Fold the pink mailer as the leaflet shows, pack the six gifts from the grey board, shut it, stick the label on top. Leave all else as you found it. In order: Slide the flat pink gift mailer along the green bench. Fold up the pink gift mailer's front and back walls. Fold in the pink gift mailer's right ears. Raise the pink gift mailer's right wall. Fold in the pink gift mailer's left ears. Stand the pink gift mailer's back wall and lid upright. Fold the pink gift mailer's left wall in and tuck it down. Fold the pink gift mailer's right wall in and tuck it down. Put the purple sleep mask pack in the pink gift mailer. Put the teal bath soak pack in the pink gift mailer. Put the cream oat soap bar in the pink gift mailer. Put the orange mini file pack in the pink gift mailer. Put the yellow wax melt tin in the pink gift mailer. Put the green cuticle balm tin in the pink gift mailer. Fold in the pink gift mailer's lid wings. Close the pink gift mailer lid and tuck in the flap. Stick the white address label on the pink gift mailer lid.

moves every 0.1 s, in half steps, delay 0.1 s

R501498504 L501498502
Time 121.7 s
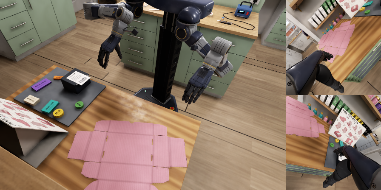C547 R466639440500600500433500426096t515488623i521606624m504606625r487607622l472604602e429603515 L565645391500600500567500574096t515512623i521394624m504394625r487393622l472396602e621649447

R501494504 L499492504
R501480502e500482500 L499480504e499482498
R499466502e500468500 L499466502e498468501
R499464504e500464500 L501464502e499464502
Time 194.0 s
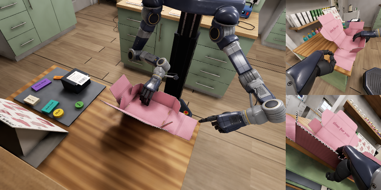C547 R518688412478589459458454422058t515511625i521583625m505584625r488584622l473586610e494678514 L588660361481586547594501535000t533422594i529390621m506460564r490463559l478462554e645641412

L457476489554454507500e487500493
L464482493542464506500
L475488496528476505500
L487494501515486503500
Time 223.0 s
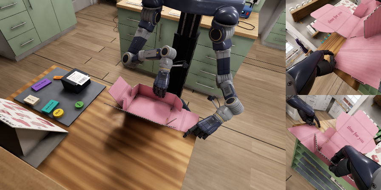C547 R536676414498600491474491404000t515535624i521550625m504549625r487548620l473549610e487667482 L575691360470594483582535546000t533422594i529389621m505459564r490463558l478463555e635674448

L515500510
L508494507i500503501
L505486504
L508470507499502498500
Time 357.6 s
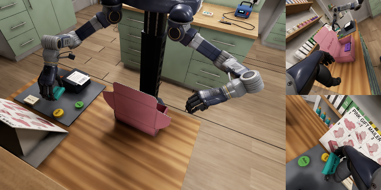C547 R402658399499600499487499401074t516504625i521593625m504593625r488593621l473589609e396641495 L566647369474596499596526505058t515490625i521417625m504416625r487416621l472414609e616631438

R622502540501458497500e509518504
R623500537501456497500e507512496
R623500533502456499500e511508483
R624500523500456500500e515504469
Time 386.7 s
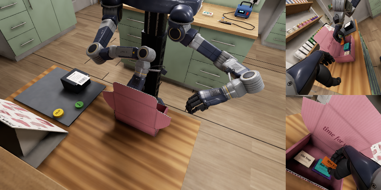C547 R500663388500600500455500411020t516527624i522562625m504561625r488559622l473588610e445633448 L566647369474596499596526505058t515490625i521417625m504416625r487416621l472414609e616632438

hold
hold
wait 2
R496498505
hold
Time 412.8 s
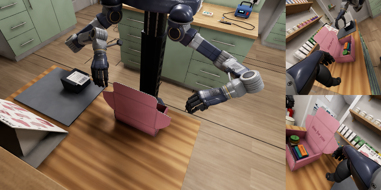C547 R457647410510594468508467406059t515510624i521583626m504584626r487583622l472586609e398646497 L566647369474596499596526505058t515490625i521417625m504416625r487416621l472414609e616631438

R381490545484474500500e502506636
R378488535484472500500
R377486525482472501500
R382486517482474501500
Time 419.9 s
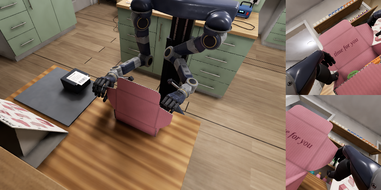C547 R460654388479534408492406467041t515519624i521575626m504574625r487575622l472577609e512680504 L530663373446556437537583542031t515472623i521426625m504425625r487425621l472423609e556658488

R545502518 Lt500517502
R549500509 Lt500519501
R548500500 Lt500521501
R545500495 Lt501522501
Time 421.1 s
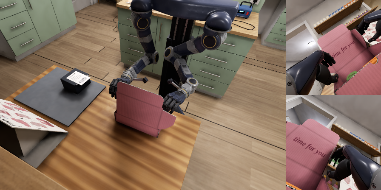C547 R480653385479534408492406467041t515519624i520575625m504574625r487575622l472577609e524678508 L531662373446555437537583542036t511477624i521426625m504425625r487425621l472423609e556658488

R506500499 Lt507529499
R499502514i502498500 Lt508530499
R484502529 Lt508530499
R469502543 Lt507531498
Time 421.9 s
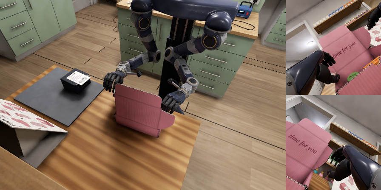C547 R470654398480538410491408463040t515519624i522574626m504574625r487575622l472577609e527676511 L531661373446556437537583542039t516479625i521426625m504425625r487425621l472423609e556658488

R551488554528502493500e535468558 Lt507527498
R571498520522500494500e531470547 Lt506526498
R564502491512500498500e517482527 L500520500t505524498
R546504476e501494511 Lt506521498
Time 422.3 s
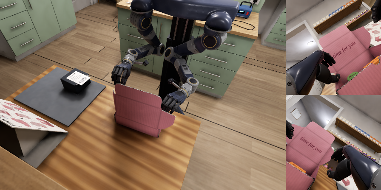C547 R482653408482556419488417446040t515519624i521574626m504574625r487575622l472577609e534670523 L531662373446556437537583542038t517478625i521426625m504425625r487425621l472423609e556658488

R526504481e496500505 Lt506520498
Re498502501 Lt505519498
R502500499 Lt504518498
Lt504519499
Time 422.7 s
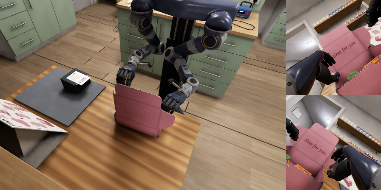C547 R487653405482556419488417445040t515519624i521574626m504574625r487575622l472577609e534669525 L531662373446556437537583542033t518474622i521426625m504425625r487425621l472423609e556658488

Lt504519500
hold
R501500497 Lt503520501
R500502496 Lt502520501
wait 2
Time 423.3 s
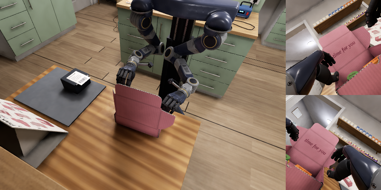C547 R487653405482556419488417445040t515519624i521574626m504574625r487575622l472577609e534669524 L531662373446556437537583542031t517472621i521426625m504425625r487425621l472423609e556658488

R500500500 Lt502520501
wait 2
Lt501520501
hold
R500502496500498500500 L497514499
R495510482500492500500 L501502502500496500500
R491520471500488500500 L507488505498492501500
R489530467500488500500 L523468508499490503500e486476517
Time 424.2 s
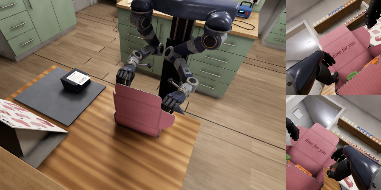C547 R486654403484556419489417445040t515519624i521574626m504574625r487575622l472577609e531671523 L531661373447557437537582543033t517474620i521426625m504425625r487425621l472423609e556657489

R489538472500490500500 L544452505499488503500e483480507
R496534484 L571450492t498498501e493510479
R502526495 L587464472497496502500t497491502e507546443
R503522498 L577482445492496507500t498490502e527568421
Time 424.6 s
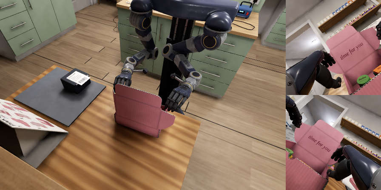C547 R484661397490556418493417445036t515522624i521574626m504574625r487575622l472577609e523675520 L540653373451556433533583545049t518490622i521426625m504425625r487425621l472423609e554655489

Rt500492501 L552496420485498511500e562582419
R502514495t500488502 L515506400477500515500t500498501e602584424
R502512495t500485502 L487514395476500518500e619570431
Rt500483503 L476518421483500514500e597544448
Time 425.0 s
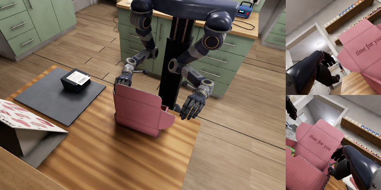C547 R484663398489556418493417445030t515529623i521574626m504574625r487575622l472577609e523675520 L551650357448545427527590536040t516480624i521426625m504425625r487425621l472423609e567673472

Rt500481503 L475514452487498510500e561522466
Rt501479503 L474508466489498509500e542514472
Rt501478502 L473508469491498508500e526510469
Rt501476502 L469508481493498504500e497502483
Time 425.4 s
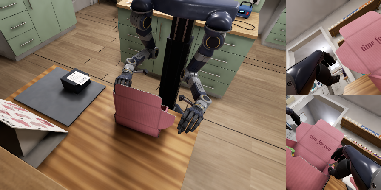C547 R484662398489556418493417445030t515529623i521574626m504574625r487575622l472577609e523675520 L546653344445532423519595526040t516481624i521426625m504425625r487425621l472423609e585680462

Rt501474501 L461506499495500503500e471494502
Rt501473501 L468502516e479494516
Rt501471500 L486502524e504498523
Rt501470500 L500500528e501498530
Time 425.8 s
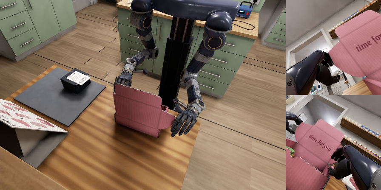C547 R484662397489555417493417445032t515527624i521574626m504574625r487575622l472577609e523675520 L539654342444527422516596522040t516481624i521426625m504425625r487425621l472423609e582679461

Rt501469500 L505500529e482492533
Rt501468500 L504502532e469486536
Rt501467500 L501502534e466484537
Rt501467499 L497504536e465480540
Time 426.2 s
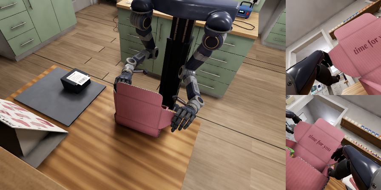C547 R484662397489555417493417445034t515525623i521574626m504574625r487575622l472577609e523675520 L540654349444527422516596522040t516481624i521426625m504425625r487425621l472423609e579677468

Rt501466499 L493504541i501500500e466478542
Rt502468499 L486504540e469476543
Rt502470499 L479504540e472476541
Rt502471499 L476502534
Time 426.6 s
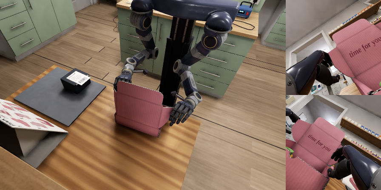C547 R484662397489555417493417445035t515524623i521574626m504574625r487575622l472577609e523675520 L539655357444527422516596522040t516481624i521426625m504425625r487425621l472423609e572673477

Rt502472500 L472500527
Rt502473500 L472498520
Rt502475500 L474496515
Rt502476500 L473496509
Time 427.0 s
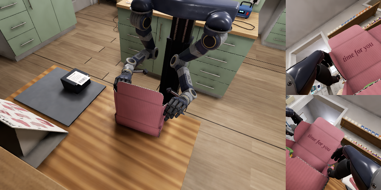C547 R484662397489555417493417445034t516525623i521574626m504574625r487575622l472577609e523675520 L534655363444527422516596522040t516481624i521426625m504425625r487425621l472423609e567668483

Rt503477500 L468498504i501500501
Rt504478500 L465498499
Rt505479500 L465498495
Rt505479501 L471498493i502501500
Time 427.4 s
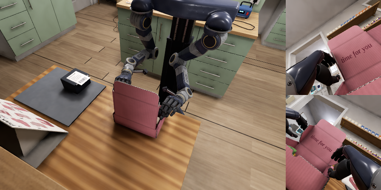C547 R483662397489556418493417445034t515525622i521574626m504574625r487575622l472577609e523675520 L528654364444527421516596522040t516481624i520425626m504425625r487425621l472423609e566667484

Rt505480501 L480498493
Rt506480501 L490500494
Rt506481501 L496502497
Li501499499
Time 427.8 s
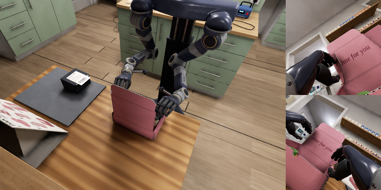C547 R483662398489556418493417445033t516526621i521574626m504574625r487575622l472577609e523675520 L523654363444527422516596522040t516481624i522426626m504425625r487425621l472423609e565667482

hold
Li500499499
Rt505481501 L504500503
L512502505
R507510496 L526504506i500500501
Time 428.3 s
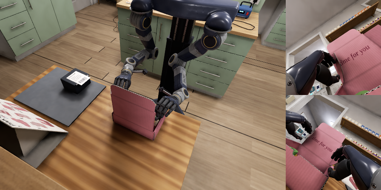C547 R483662398489556418493417444033t516526621i521574626m504574625r487575622l472577609e523675520 L523654363444527422516596522040t516481624i521426625m504425625r487425621l472423609e565667482

R508506498t504481501 L542504506i500500501
R508488507 L558500493503502496500
R505468518 L566496479505506493500
R485458527t501488501 L557486470510516485500
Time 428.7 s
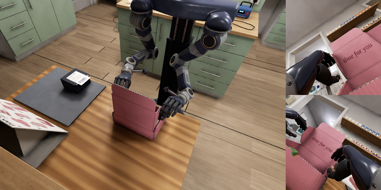C547 R483661398489556418493417444039t519520622i521574626m504574625r487575622l472577609e524675520 L532655363444528422517596523040t516481624i521425626m504425625r487425621l472423609e568669483

R464456534t498500501 L540474469517524477500
R451462532500498500500t496509502 L526468469521528472500
R447470520503494501500t496510502 L515470473521528472500
R444478511505492502500t497507501 L506474478522526474500
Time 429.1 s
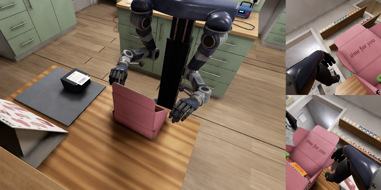C547 R477652404490556418493417444047t518512623i521574626m504574625r487575622l472577609e524676517 L541651357438546436537589528040t516481624i521425626m504425625r487425621l472423609e590680465

R444482506507488501500 L503474480522526474500e610484365
R454480487513478502500 L500472479523528471500e588464359
R463478459521468504500t500501500 L500468479523530471500e559448356
R468476442526464506500 L499468478523530471500e536438368
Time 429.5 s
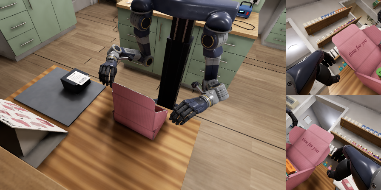C547 R466648404498561421501421439040t515519624i521574626m504574625r487575622l472577609e509681504 L542646352440569459561572532040t516481624i521425626m504425625r487425621l472423609e614677435

R473476435528460505500 L497474483517524477500e520442397
R479474427531456506500 L499480489511516482500e514454430
R485474428529458507500 L502486495508510489500
R488476442524466505500 L502490499504506495500
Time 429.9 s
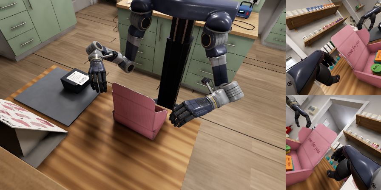C547 R460644389518577439525437427040t515519624i521574626m504574625r487575622l472577609e477675481 L542642349448583480578555528040t516481624i521425626m504425625r487425621l472423609e620665412

R494482460515476503500
R497490483
hold
R501500502498500501500
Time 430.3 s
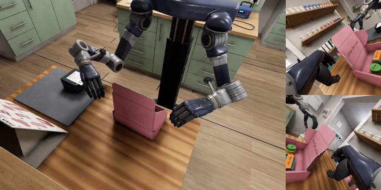C547 R459641380526585454541447425040t515519624i521574626m504574625r487575622l472577609e463663469 L542640348450585483580553527040t516481624i521425626m504425625r487425621l472423609e620663409

hold
hold
hold
R500498504
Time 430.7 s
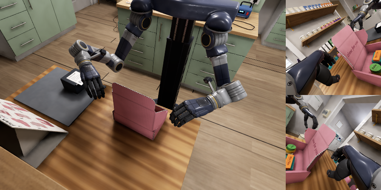C547 R459641380526585453541447426040t515519624i521574626m504574625r487575622l472577609e463663469 L542640348450585483580553527040t516481624i521425626m504425625r487425621l472423609e620663409

R501498506
hold
hold
hold
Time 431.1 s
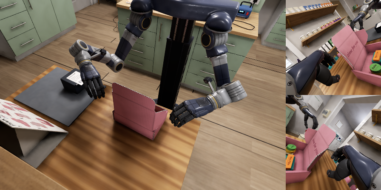C547 R459641381526585453541447426040t515519624i521574626m504574625r487575622l472577609e463663469 L542640348450585483580553527040t516481624i521425626m504425625r487425621l472423609e620663409

R507496512500510500500t500493500i500507500m500507501r500507500l500506500e502508512 L483498494500508500500t499507500i500494500m500494500r500493500l500494500
R514492520500518500500t500491500i500509500m500509501r500509500l501507500 L463496487500516500500t499509500i500491500m500491500r500491500l501494500
R528490517500520500500 L444492495500518500500t500508500m500493500
R542488509500516500500l500504500 L434488505500516500500l500497500
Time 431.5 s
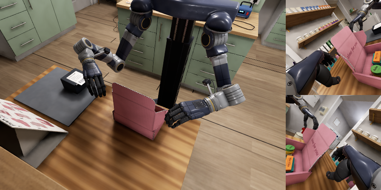C547 R461640383521585451534447422054t515513625i521581626m504581626r487582622l473583609e465665471 L536640347449585487582553521054t515487624i521418626m504418625r487418621l473417609e619661405

R547490499500508500500 L438490521500510500500
R543496492 L451494532498504501500l499498500
R541502491 L465500536
R539506496i500501500 L476504534
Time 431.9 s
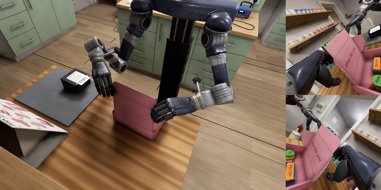C547 R470639382519585450530447420057t515510624i521583626m504583626r487583622l472586609e469668472 L524639351448585490583553515058t515490624i521417626m504417625r487416621l472415609e614658400

R536508503 L483508535
R533510506 L487510535
R531514510 L491512533
R528518514 L495516532t500499500i499500500e505514518
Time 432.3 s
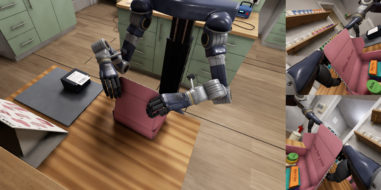C547 R478641382519585450530447421059t514509624i521583626m504583626r487583622l472586609e473670473 L520641358448585490583553515059t515491624i521417626m504417625r487416621l472414609e612661403

R526522518 L500524532
R522528519500500500500t502501500 L503530530
R513524515 L505524520
R509516511t503502500 L505516513t502498500i501500500
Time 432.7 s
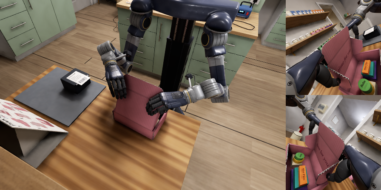C547 R483646386519585450530447421059t513510624i521583626m504583626r487583622l472586609e478674478 L521646364447585490583553515059t513490624i520416626m504417625r487416621l472414609e613665409

Rt504501500 L502508508t503498500
R502502503t504501500 L500502504
hold
Lt503499501
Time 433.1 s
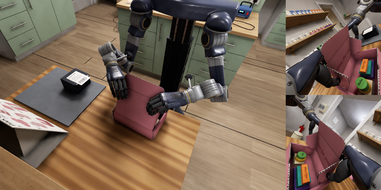C547 R483647387518585450530447421058t514510624i521583626m504583626r487583622l472586609e480675480 L521647365448585490583553515058t514490624i521417626m504417625r487416621l472414609e613667411

Rt504501501
hold
Lt503499500
L501500502500500500500
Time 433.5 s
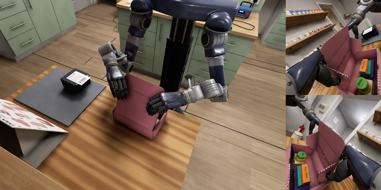C547 R483647387518585450530447421058t515510625i521583626m504583626r487583622l472586609e480675480 L521647365448585490583553515058t515490625i521417626m504417625r487416621l472414609e613667411

hold
R502504503 L500502504
R504510507500502500500 L501508506
R506518510t503501500 L503518510
R508528514 L505530513500502500500t502500500
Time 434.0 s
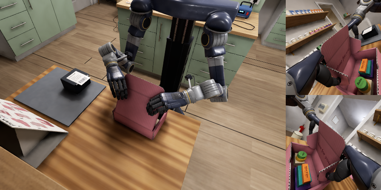C547 R483648387518585450529447420058t516510625i521583626m504583626r487583622l472586609e481676481 L521648365448585491583553515058t515489625i521417626m504417625r487416621l472414609e613668412

R508536514 L506536515
R507538512t502500499 L506538515
R506534510t501500499 L504534511
R504526507 L504526507t500499500
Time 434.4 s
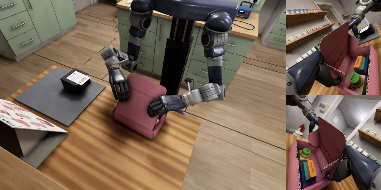C547 R485655390518585450529447420058t517511625i521584625m504583626r487583622l472586609e487679486 L522655368448585491584553514058t516490625i521416625m504417625r487416621l472414609e613672419

R502518503i500498500 L502518503
Rt500501500 Li499502500
hold
Rt500500501
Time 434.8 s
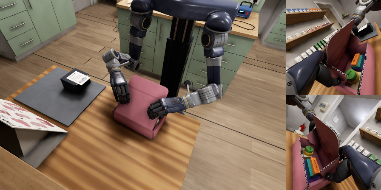C547 R485659391518585450529447420059t516510624i521584625m504583626r487583622l472586609e490680489 L523659369448585491584553514059t516490625i521416625m504417625r487416621l472414609e612674423

Rt500500501i499497500 Lt499499500
hold
Rt500501500
Rt499502500i500497500 Li501502500
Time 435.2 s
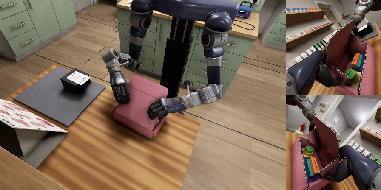C547 R485659391518585450529447420059t516509625i521584625m504583626r487583622l472586609e489680489 L523660369448585491584553514058t516490625i520416625m504417625r487416621l472414609e612674423

L502500499
Lt500499499
Rt500502500 L501500502i500503500
Ri501497500
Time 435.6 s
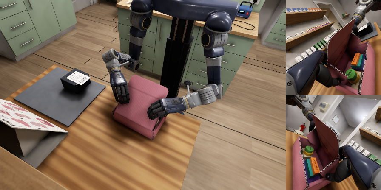C547 R485659391518585450529447420059t515509625i520584625m504583626r487583622l472586609e489680489 L523660368448585491584553514058t515490624i521416625m504417625r487416621l472414609e612674423

Lt500498500
R497496502t500493500i501507500m500509500r500509500l501505499
R488486500t501482500i500518500m500518500r500518500l500512496
R477464504497498499500t501475496i500524497m500521499r500521500l500513495
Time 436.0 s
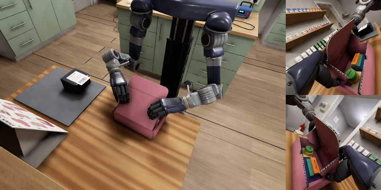C547 R485659391518585450529447420062t515508625i521585626m504585626r487586622l472588609e489680489 L523660368448585491584553514058t515490624i521416625m504417625r487416621l472414609e612674423

R466434510494494497500t500485497i500514498l500509496
R473410517488488495500t500496499r500506499l499508496 Lt500498501
R496394525484482493500
R523388528481478490500
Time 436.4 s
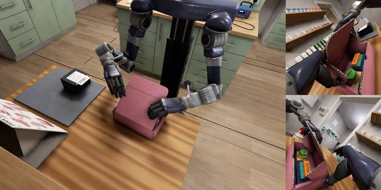C547 R479646392522582447532443424096t515487622i522607624m504606625r487606622l472602604e481676483 L523660368448585491584553514058t515490624i521416625m504417625r487416621l472414609e612674423

R542390527480478488500 Li500504499
R561408514480476488500
R581438493482476489500
R596470478485480490500
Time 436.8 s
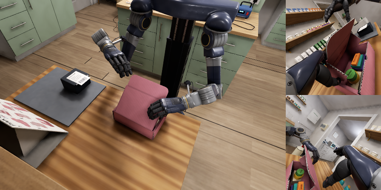C547 R488623397538571441539430440096t515488623i522606624m504606625r487607621l472604602e473671475 L523660368448585491584553514058t515489625i521416625m504417625r487416621l472414609e612674423

R603500472488482491500
R590522481491486492500 Li500503501
R564534500494492494500 L501498502
R540540519496496497500 L502494492499502498500t501499500
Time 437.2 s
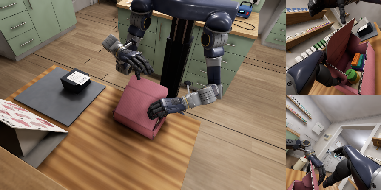C547 R509621392551563441541422452096t515488623i522606624m504606625r487607621l472604602e479673473 L523660368448585491584553514058t515489625i521416625m504417625r487416621l472414609e612674423

R525542527 L504488475501506493500i500504500
R517540527 L500484447503516485500i500500499
R515538522 L493480419504526475500t500500499i500498500e471422379
R513538518 L479478411506534469500t500501500i500497500e440400373
